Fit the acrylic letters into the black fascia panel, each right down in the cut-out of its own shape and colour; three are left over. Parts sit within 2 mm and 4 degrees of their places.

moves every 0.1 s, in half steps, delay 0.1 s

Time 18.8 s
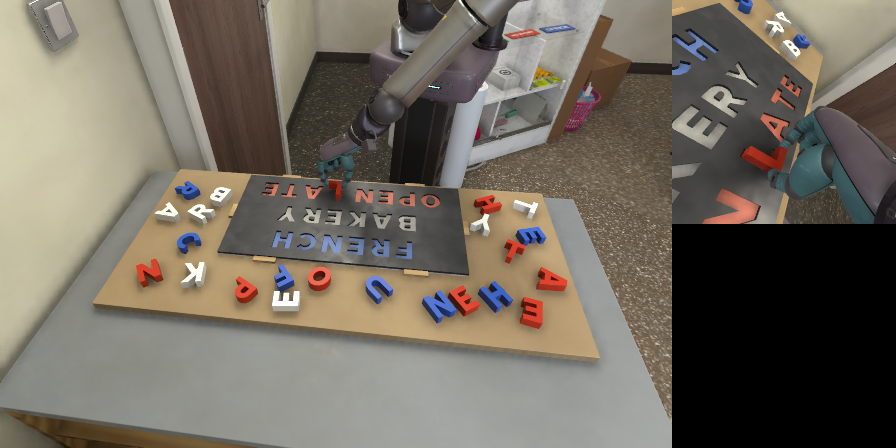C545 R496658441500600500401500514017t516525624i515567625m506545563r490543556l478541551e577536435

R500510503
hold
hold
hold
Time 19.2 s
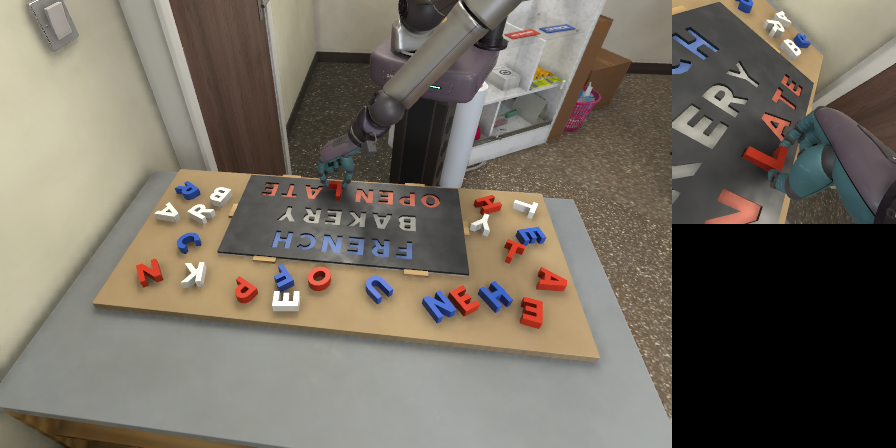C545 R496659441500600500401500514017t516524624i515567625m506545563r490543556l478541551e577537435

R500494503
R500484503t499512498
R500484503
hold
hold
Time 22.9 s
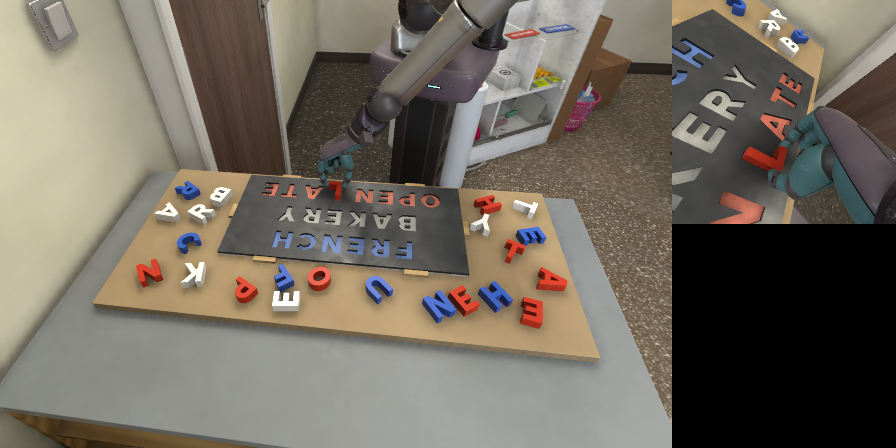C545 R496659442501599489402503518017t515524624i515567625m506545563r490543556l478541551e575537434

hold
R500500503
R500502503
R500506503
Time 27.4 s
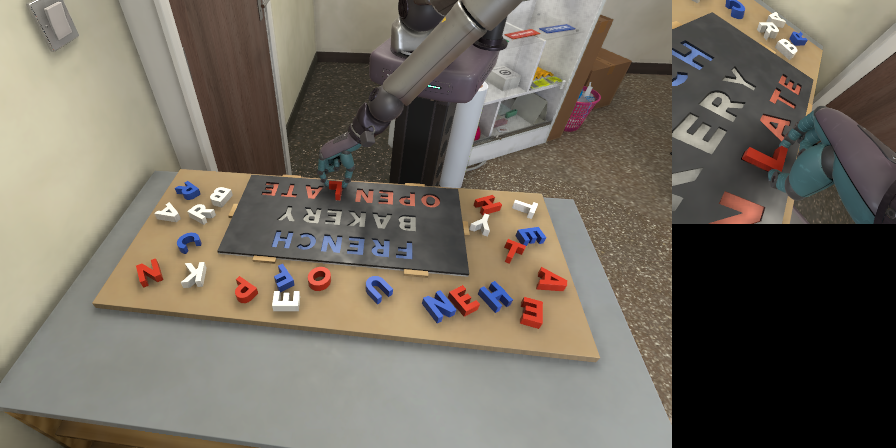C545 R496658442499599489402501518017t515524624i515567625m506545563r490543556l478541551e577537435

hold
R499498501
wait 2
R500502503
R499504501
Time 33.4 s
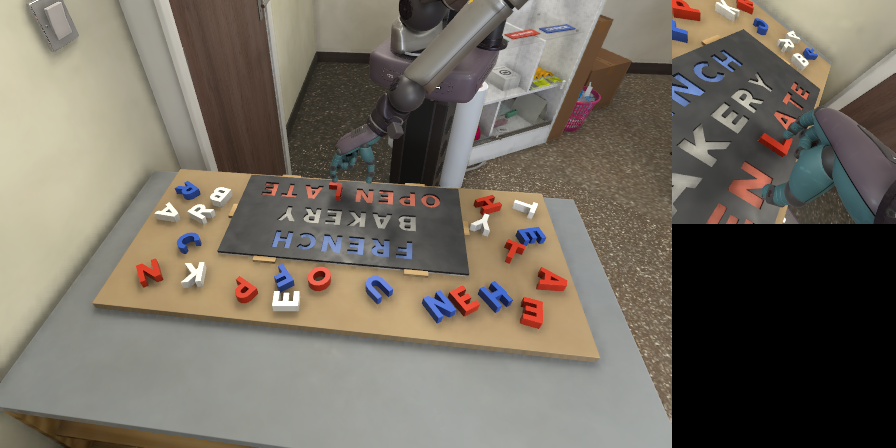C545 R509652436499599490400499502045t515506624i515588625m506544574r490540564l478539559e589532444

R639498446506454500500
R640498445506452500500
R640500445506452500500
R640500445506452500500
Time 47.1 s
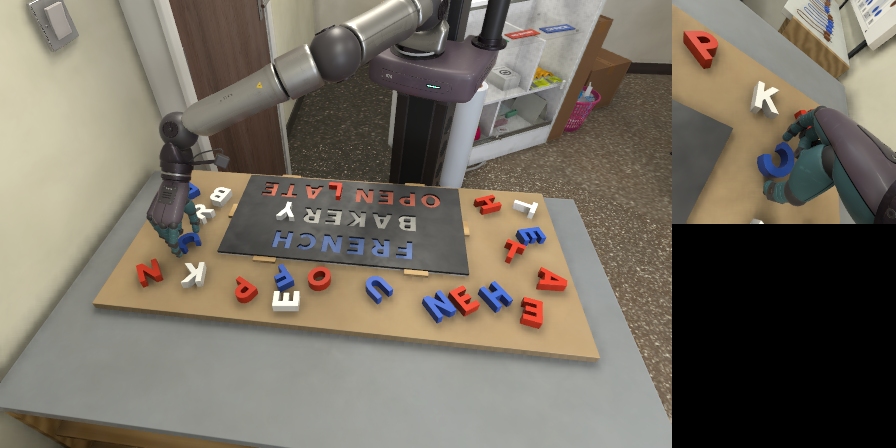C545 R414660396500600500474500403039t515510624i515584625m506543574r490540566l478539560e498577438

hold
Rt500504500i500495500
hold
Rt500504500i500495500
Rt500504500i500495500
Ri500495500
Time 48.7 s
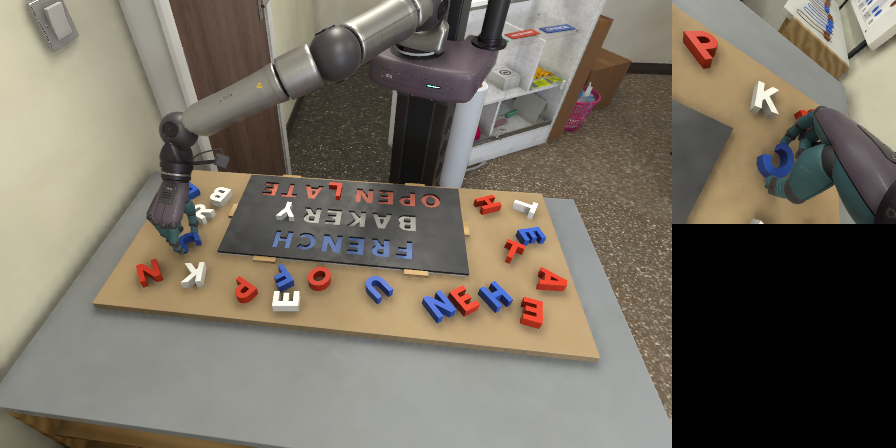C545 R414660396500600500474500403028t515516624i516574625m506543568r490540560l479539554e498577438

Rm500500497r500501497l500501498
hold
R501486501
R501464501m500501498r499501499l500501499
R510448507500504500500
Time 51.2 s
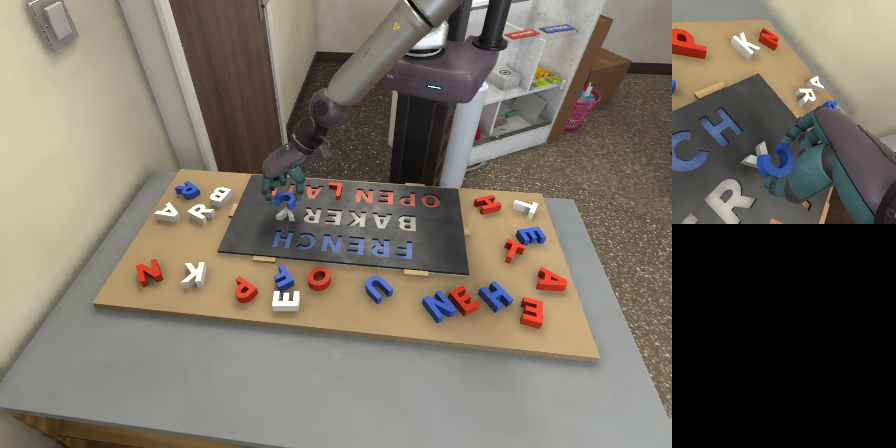C545 R467652420500600500401500485029t515516624i516574625m506545562r490542556l478542551e550533433

R537492497500542500500e424448551
R540496494501548499500e449472531
R538498490501552499500e465490516
R534500486501554499500e473502504
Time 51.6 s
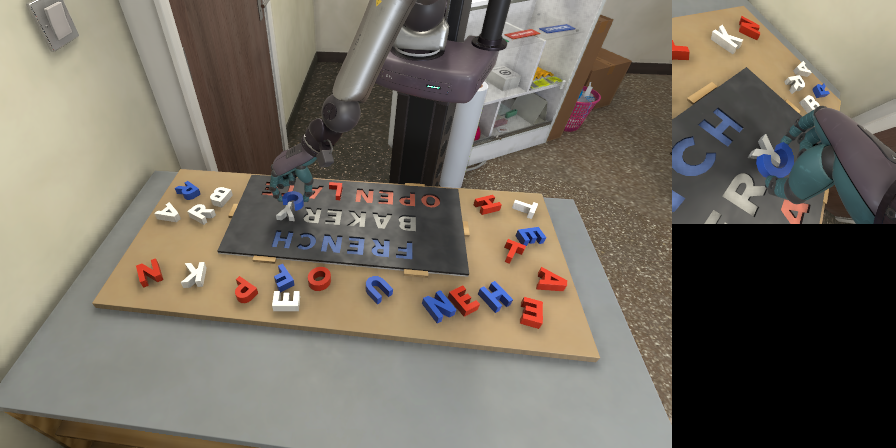C545 R472651419499600499400499506029t515516624i516574625m506545562r490542556l478542551e537522442

R531500480501554499500
R527500476501554499500
R523500472500554500500
R517500466500554500500
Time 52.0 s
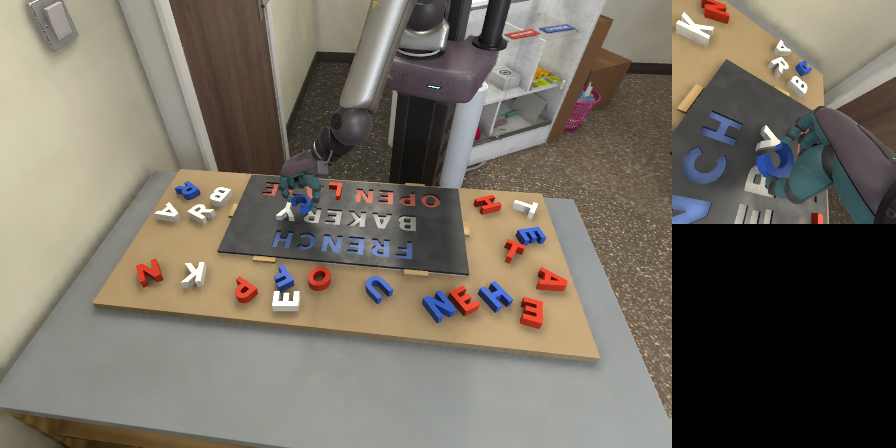C545 R477650416500600500406500535029t515516624i516574625m506545562r490542556l478542551e533522442

R513500462499554499500
R510500459499554499500
R507500456499554499500
R503500455500552500500
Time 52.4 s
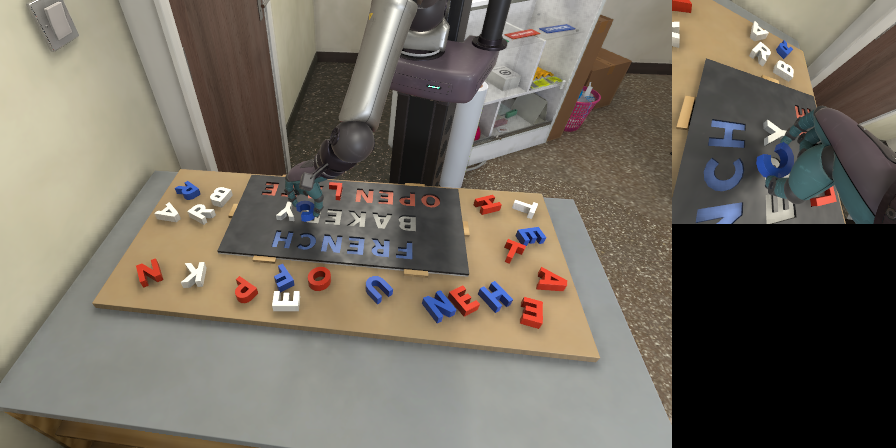C545 R480651410500600500421500561029t515516624i516574625m506545562r490542556l478542551e531527439

R500498455500548500500
R500500458501544499500e473550479
R500504463499538499500
R499510470499532499500
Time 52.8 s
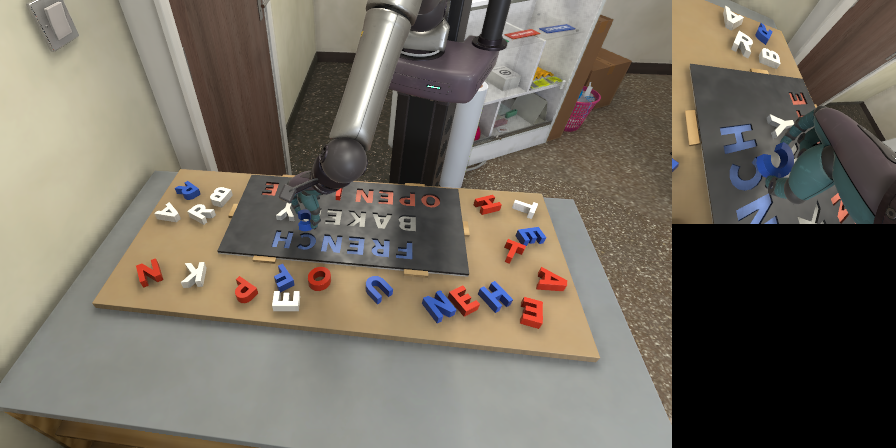C545 R480651403499600500440500580029t515516624i516574625m506545562r490542556l478542551e528535435

R499514476500526500500
R500520483500520500500
R500524489500514500500
R499522493
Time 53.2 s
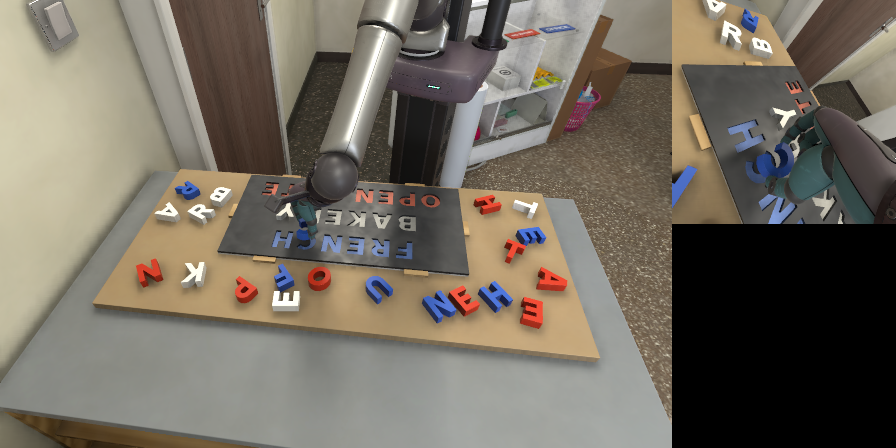C545 R480653398500600500454500589029t515516624i516574625m506545562r490542556l478542551e525543432

R499516496
R499510499499502499500
hold
hold
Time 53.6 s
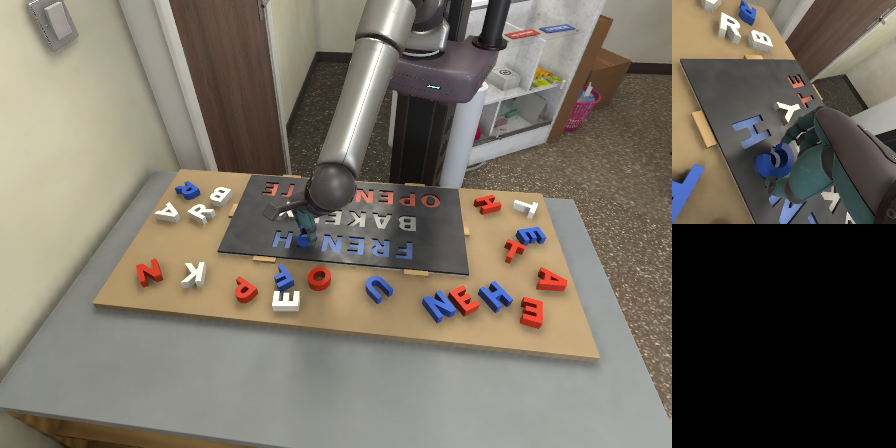C545 R480656397500600500457500590029t515516624i516574625m506545562r490542556l478542551e525545431

R500500503
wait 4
R497498503
hold
hold
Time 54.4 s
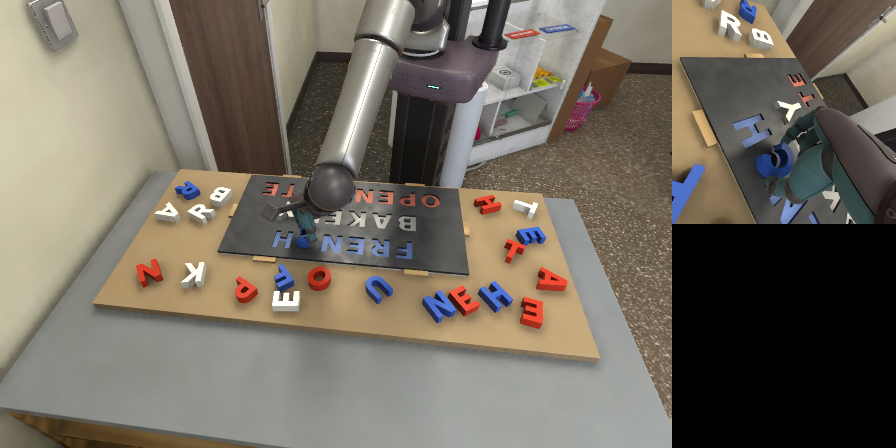C545 R480656397500600500457500590029t515516624i516574625m506545562r490542556l478542551e524545431

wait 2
R499502504
R499506504500498500500
R499510504
R500512503
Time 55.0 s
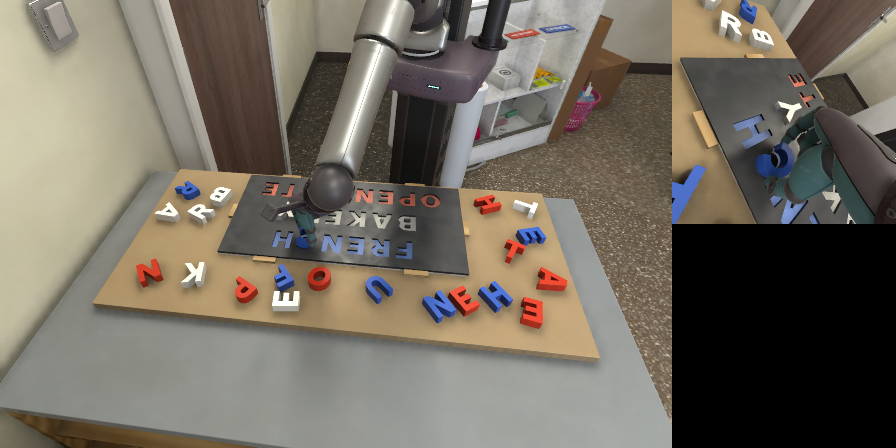C545 R480657397500600500457500590029t515516624i516574625m506545562r490542556l478542551e524545431

R500512503t502514498i500487498
R500510503
R499506501
hold
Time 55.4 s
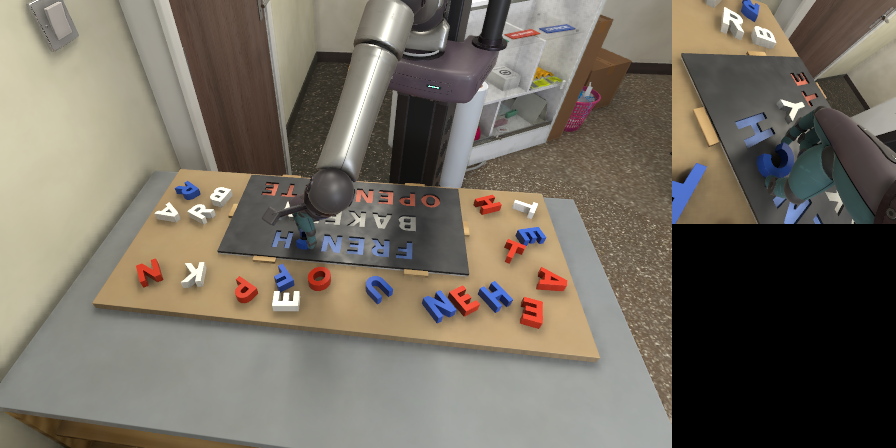C545 R480659397500600500456500590029t516516624i514574625m506545562r490542556l478542551e524547430

hold
R500500503
hold
hold
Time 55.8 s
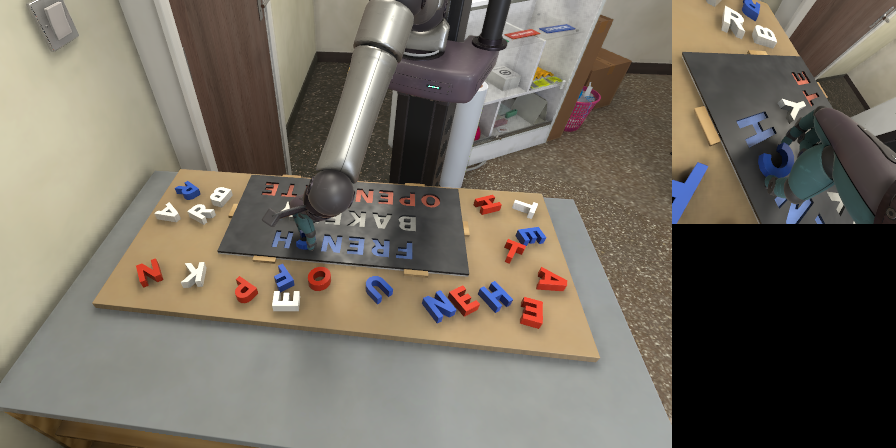C545 R479659397500600500456500590029t516516624i514574625m506545562r490542556l478542551e524547430

R500498503t500507499i501493499
R499496504t499500500i500499500
Rt500498500i500502500
R500494503t500496500i500504500
R500492503t500490500i500512500m500499503r500499502l500499501
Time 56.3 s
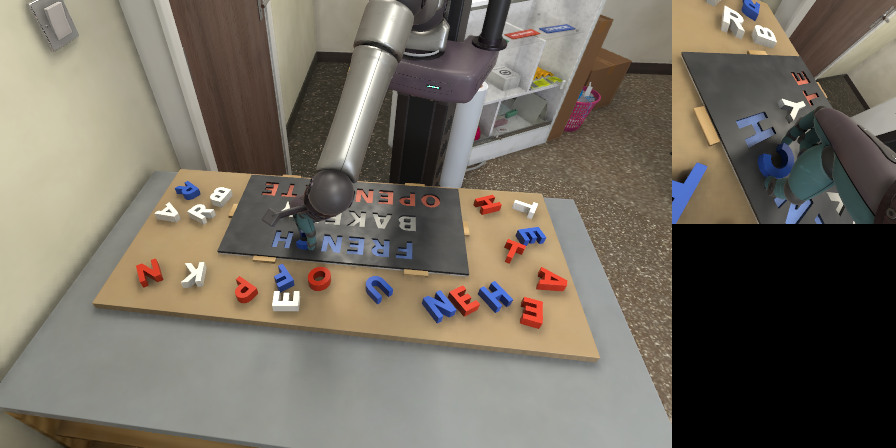C545 R479659397500600500456500590032t516514624i514576625m506545562r490542556l478542551e524547430

R500488503i501511500m500499506r500497503l500500503
R500476503t500495500i501507500m500500506r500499506l500499504
R497464503m500500506r500499504l501497504
R480460508500496500500m500500505r500500503l501498505
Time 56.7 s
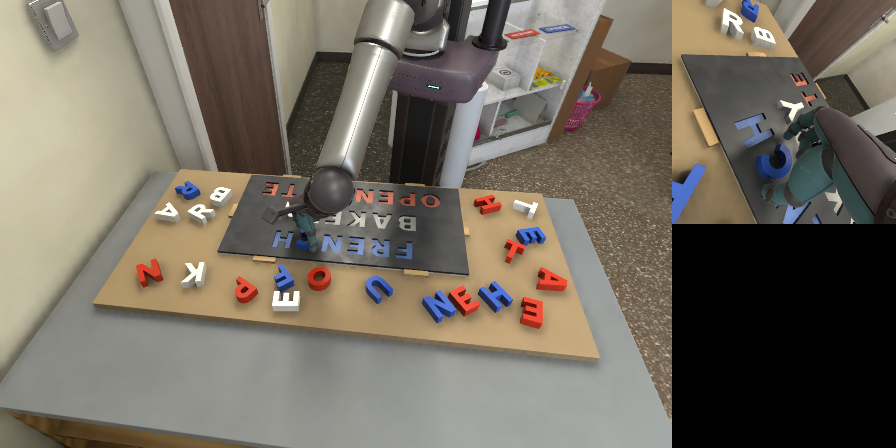C545 R479657397500600500456500590046t516505625i515587625m506544569r490540561l478541555e525545431

R456466516500492500500t499501500m500499504r500500502
R424478525500486500500r500500502
R398488534500480500500m500500502r500500502l500500501e456494521
R381494540500476500500m500500501r500500502e448498524
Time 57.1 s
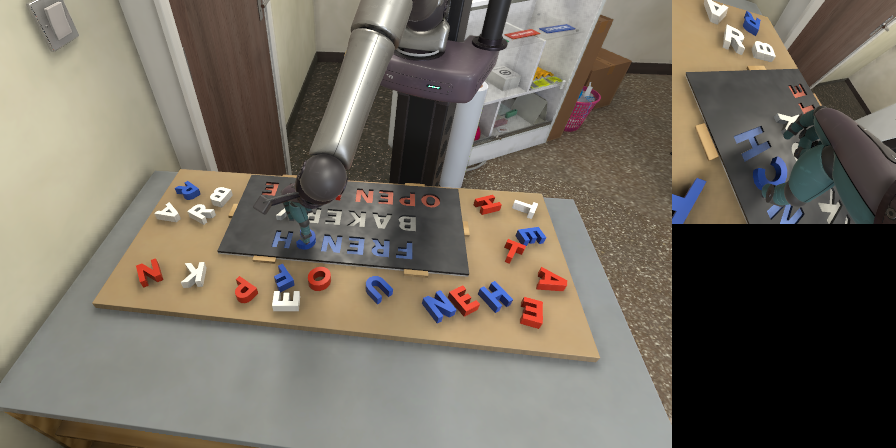C545 R474652398500600500453500588045t515506624i515588625m506543573r490540564l479539559e523542433

R374496544500472500500r500500502e443500525
R373498545499472501500e443504525
R371498544499472501500e443508525
R371498544499474501500e442512527
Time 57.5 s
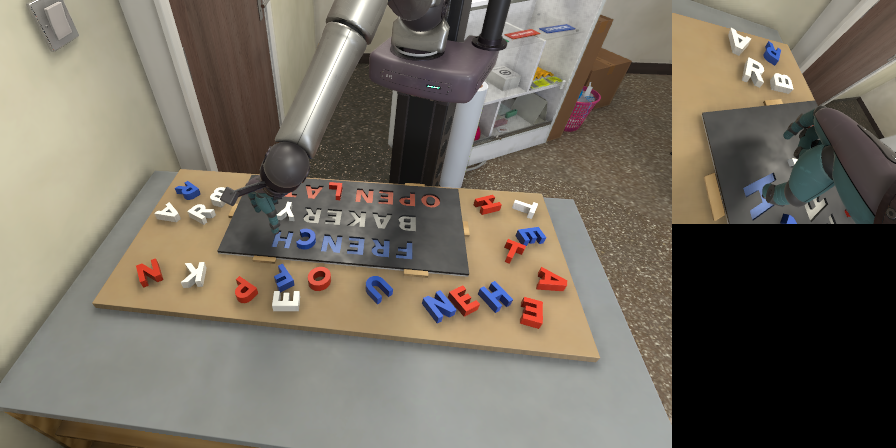C545 R455652404501600500441500581044t515506624i515588625m506544574r490540566l478539559e514542437

R371498544500474500500e441516528
R371498544501472501500e439518533
R374500544500472503500
R384504540499474501500
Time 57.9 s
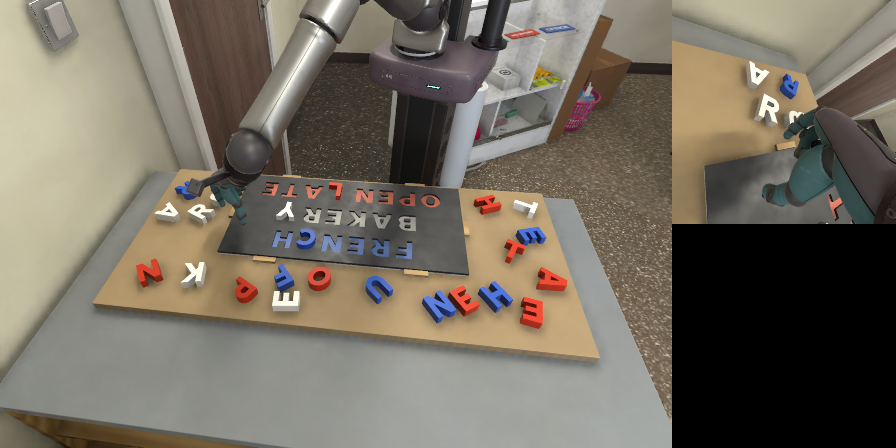C545 R432652412501600500429500570044t515506624i515588625m506544574r490540566l478539559e503545443

R397508535499478501500
R418514528499484501500
R442516521500488500500
R466512514
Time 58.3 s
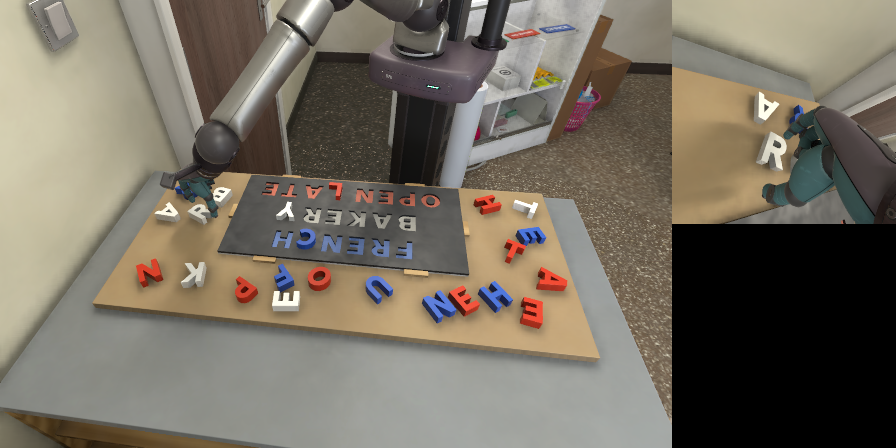C545 R418653416500600500422500562044t515506624i515588625m506544574r490540566l478539559e496548446

hold
hold
hold
hold
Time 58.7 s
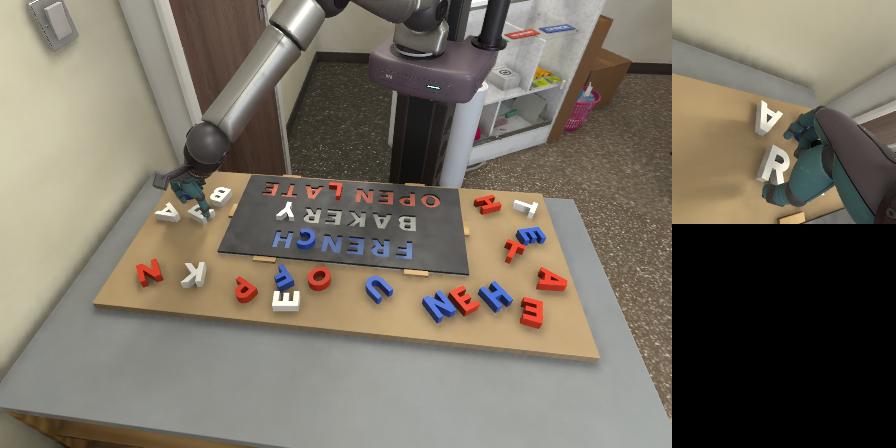C545 R413655418501600500420500560044t515506624i515588625m506544574r490540566l478539559e494550447

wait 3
R503498500
hold
hold
R501514501t500504500i500495500
R501528501
R501534501t500504500i500496500
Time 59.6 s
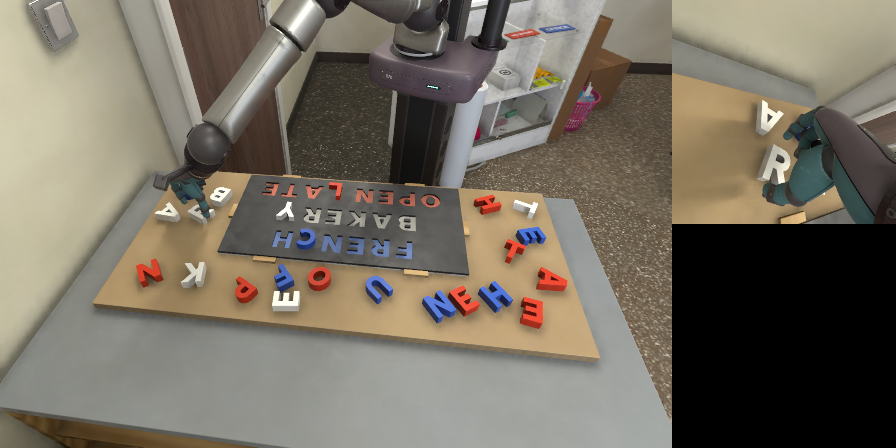C545 R414656418500600500420500560041t515508624i515585625m506544574r490540566l478539559e494550447

R501528501t500504500i500495500
R501516501i500495500
Rt500503500i500495500
Rt500503500i500495500
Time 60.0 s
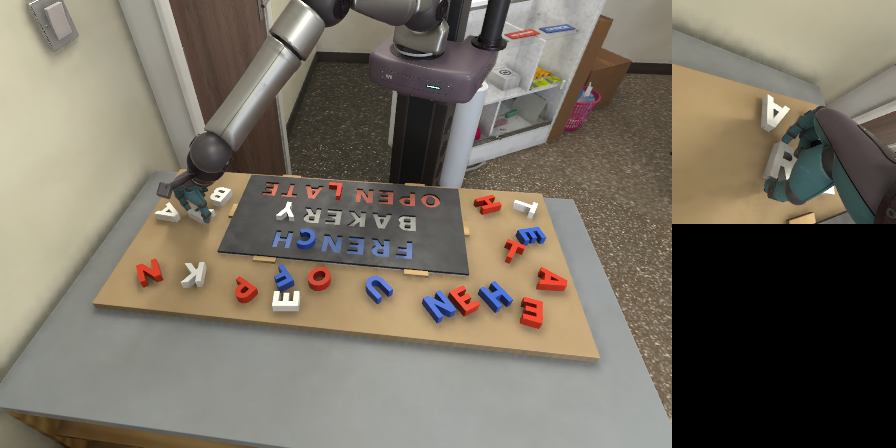C545 R414660418500600500420500560034t515513624i515579626m506544574r490540566l478539559e493554446

Rt500504500i500495500
Rt501500500i500499500
Rt501505499i501495499m500500499r500500499
Rt501510499i501490498m500500497r500500497l501501498
Rt500513499i501487498
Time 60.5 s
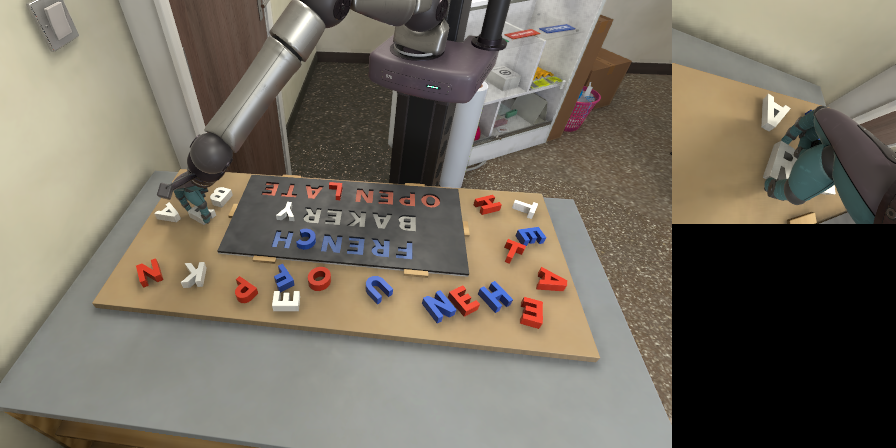C545 R414660418500600500420500560031t515514624i515576625m506543574r490540565l478539559e493554446

Rm500500497r500500497l501501497
Rt500514498i501487498m500500497r500500497
R501496501m500500497r500500497l500500498
R501476501t501514498m500500497r500500497l500500498
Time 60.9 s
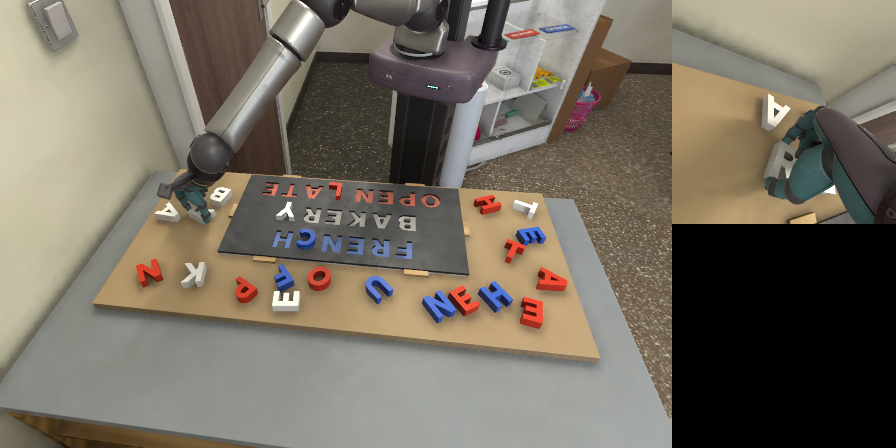C545 R414660418500600500420500560029t515515624i515575625m506544569r490540561l479540556e493554446

R504454501499498501500
R511446503499492501500i502486498m500500497r500501497l500501498
R521452501500484500500
R537466500500470500500m500500497l500501498
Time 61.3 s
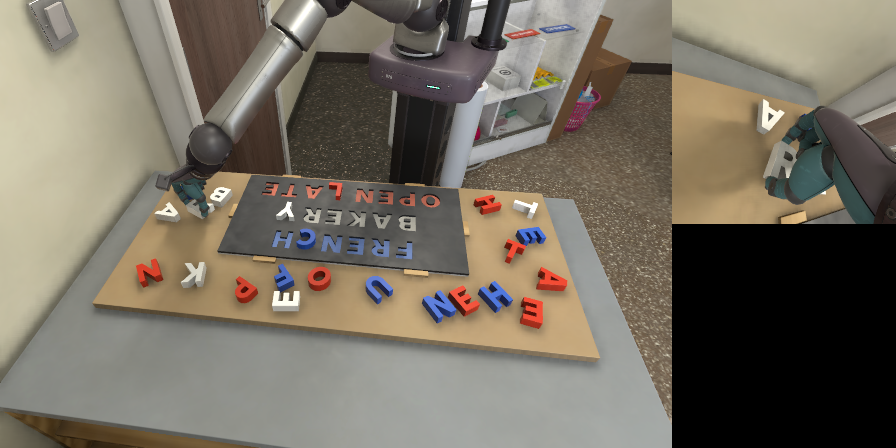C545 R415654418500600500418500557029t515515624i515575625m506544565r490541558l478541553e496548447

R549476499500460500500m500501498r500501498l500501498e530434510
R559486500500454500500
R564492501500450500500
R564496501500450500500m500501499r499502500
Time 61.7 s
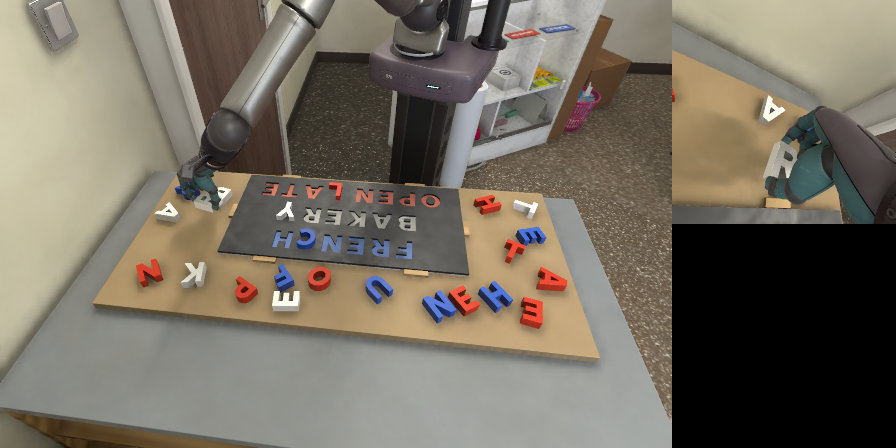C545 R421651417500600500408500540030t515515624i515575626m506544563r490542556l478542551e499540448

R565498500500448500500
R564498501500450500500
R564500501500450500500
R564498501500450500500
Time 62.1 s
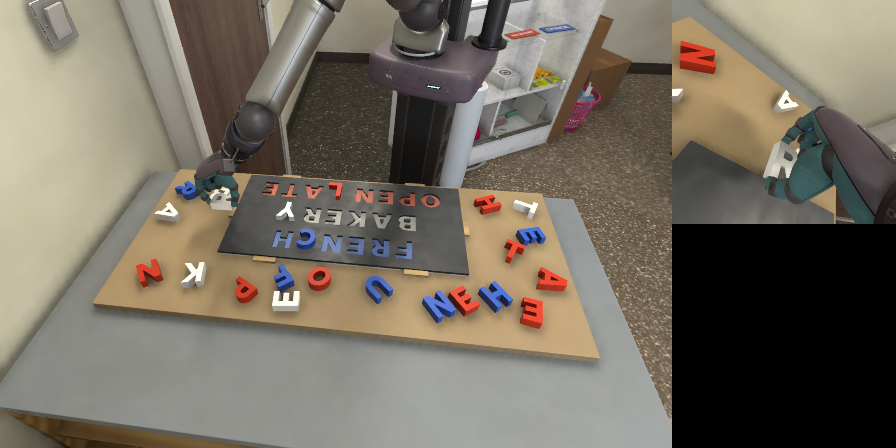C545 R431651417500600500401500513030t515515624i515575626m506545563r490543556l478542551e506532448

R564500501500448500500
R564498499500448500500
R564502501500450497500
R565500503500450497500
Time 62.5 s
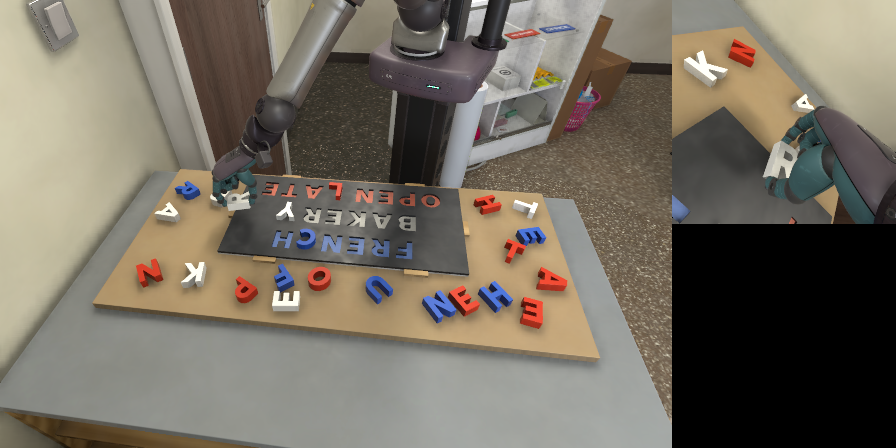C545 R441651417499600500401499485030t515515624i515575626m506545563r490543556l478542551e516528444

R565500503500450497500e615546431
R564498501500450500500e613552435
R564496499499450501500
R561494499499448501500
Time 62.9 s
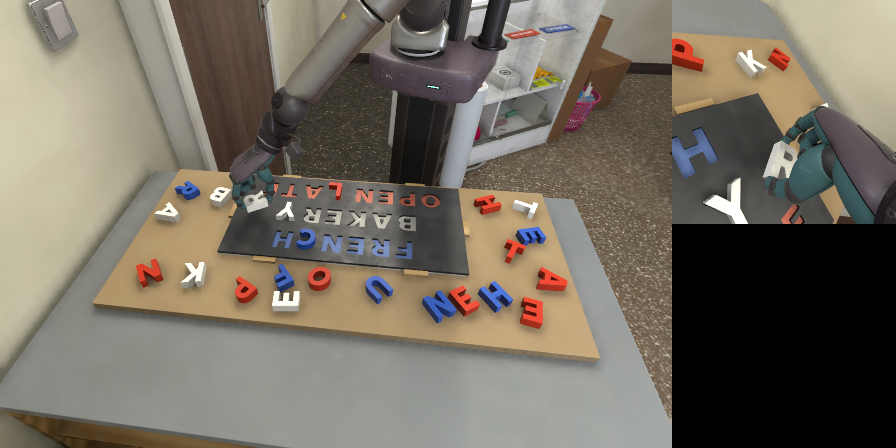C545 R451651417501600501409501459030t515515624i515575626m506545563r490543556l478542551e532533435

R559496500499448501500
R561496501500448500500
R561498501499450499500e528512492
R561498501499450499500
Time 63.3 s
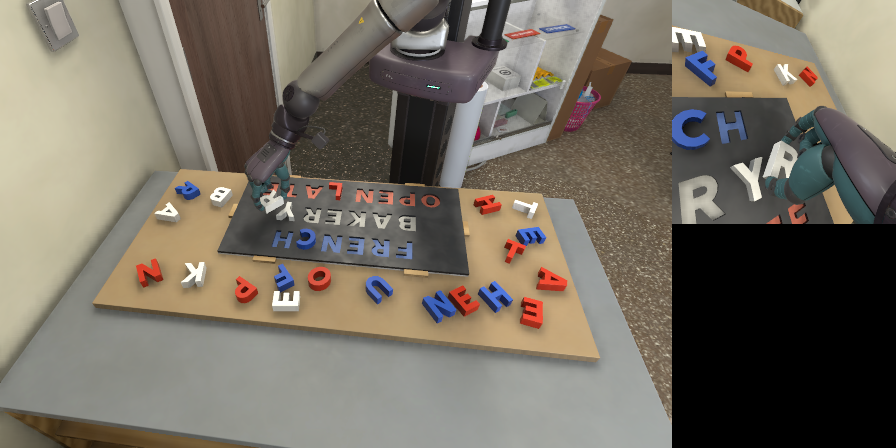C545 R461651417500600500424500435030t515515624i515575626m506545563r490543556l478542551e542538430

R561500501499450499500
R561500501500448500500
R561500501500448500500
R561500501500450500500e511502497
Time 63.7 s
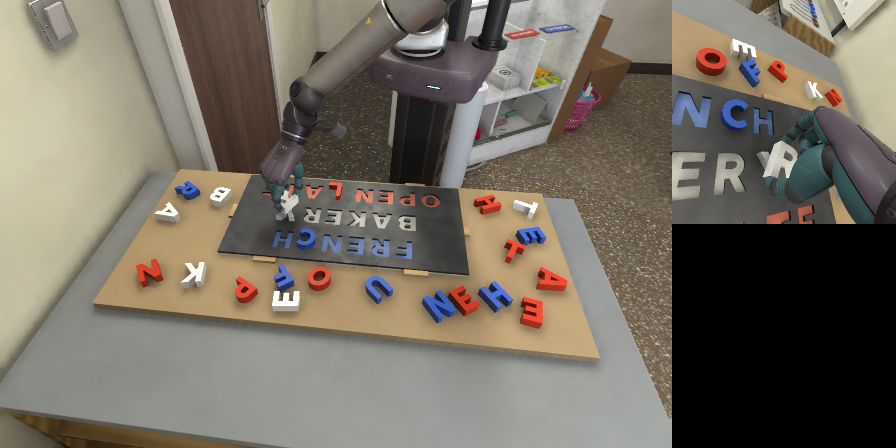C545 R472651416500600500448500415030t515515624i515575626m506545563r490543556l478542551e546539430

R558498501499454499500e511504497
R551500503499460499500e508504497
R542504503499464499500
R534510503500470500500
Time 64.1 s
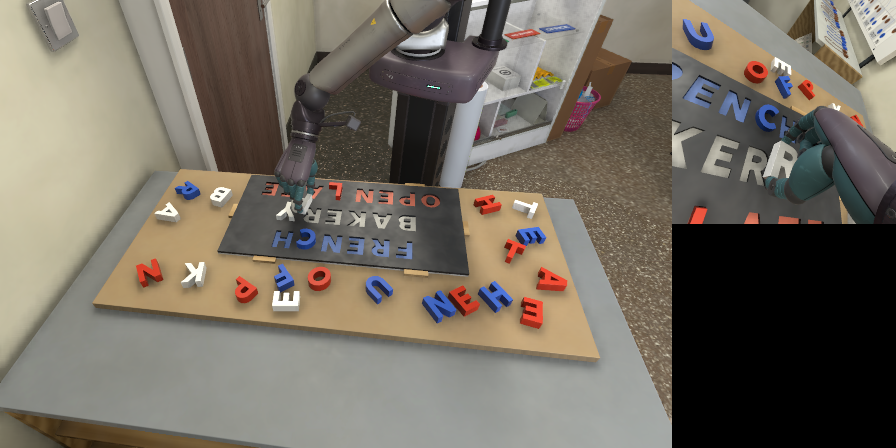C545 R480651416500600500467500406030t515515624i515575626m506545563r490543556l478542551e547539429

R528516503500476500500
R521520501500482500500
R516524501499488499500
R508522503
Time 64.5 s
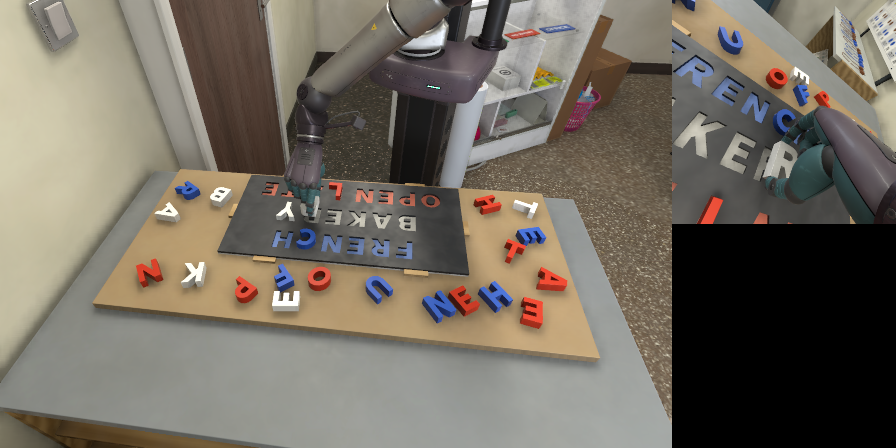C545 R484654416500600500480500402030t515515624i515575626m506545563r490543556l478542551e547541428

R504518501500496500500
R501508501500498500500
hold
R500500503
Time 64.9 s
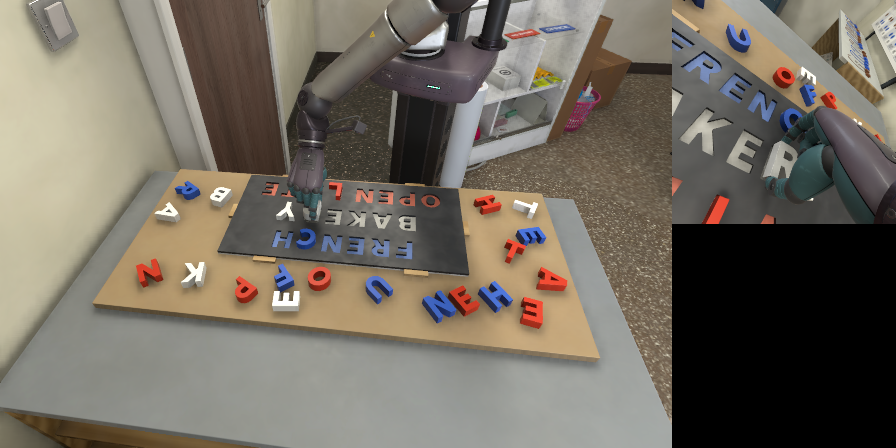C545 R485656416500600500482500402030t515515624i515575626m506545563r490543556l478542551e546543428

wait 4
R497500503
hold
hold
hold
R500498503
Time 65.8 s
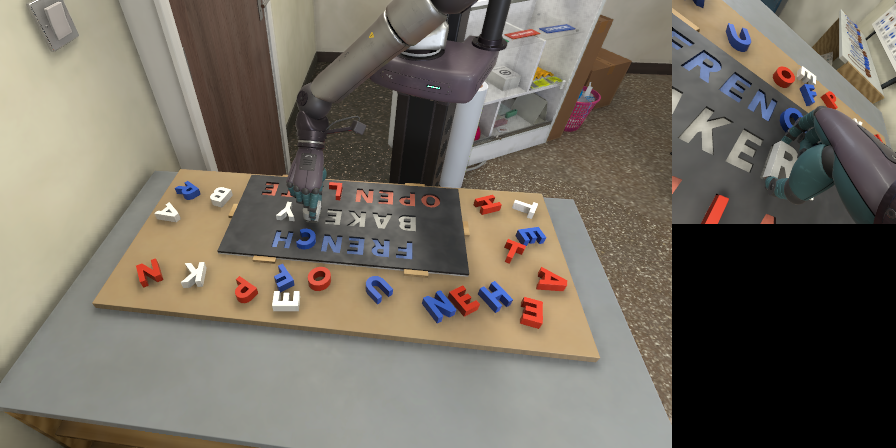C545 R485656416500600500482500402030t515515624i515575626m506545563r490543556l478542551e546543428

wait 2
R500502503
R500506503500502500500
R500510503
R499510501
R499512501
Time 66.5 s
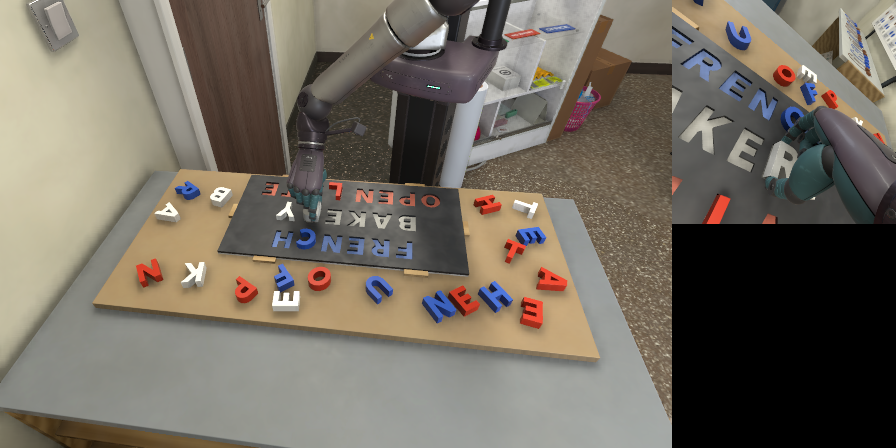C545 R485657416500600500481500402030t515515624i515575626m506545563r490543556l478542551e546544427

R499510501
R500508503
hold
hold
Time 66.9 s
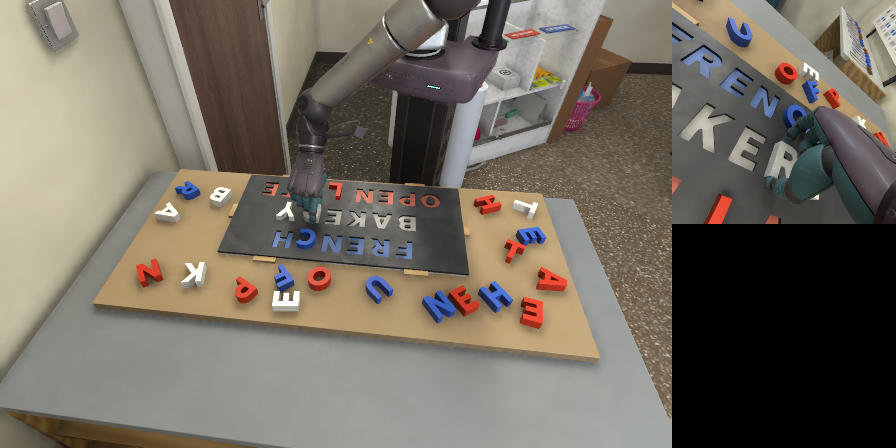C545 R485659416500600500481500402030t515515624i515575626m506545563r490543556l478542551e545545427

hold
R500498503t500510499i501490498
Rt500503500i500496500
R499496501t500499500i500501500
R499494501t500497500i500503500
R499492501t500495500i500505500
R500490503t500494500i500508500m500499505r500498503l501498502
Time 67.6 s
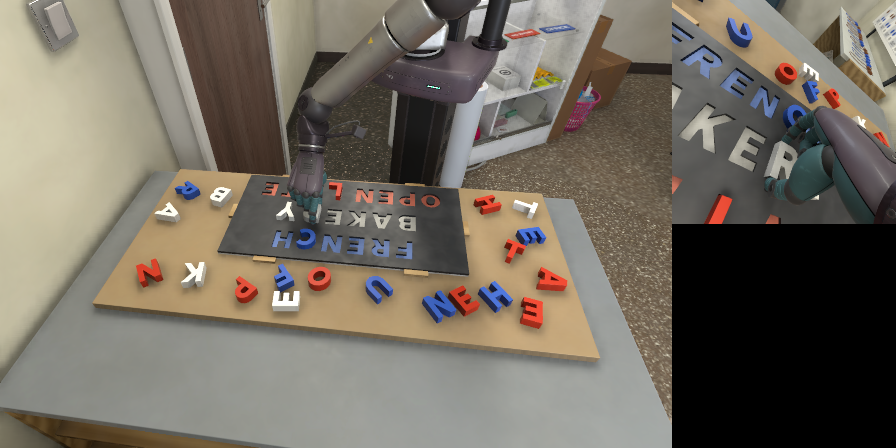C545 R485659416500600500481500402034t515513625i515578626m506545563r490543556l478542551e545545427

R500478503t500498500i500505500m500498507r500499503l500499503e510488504
R496464504m500498507r500498506l501498506
R479460507500504500500m500500506r500499504l500499504
R455466517500508500500m500500504
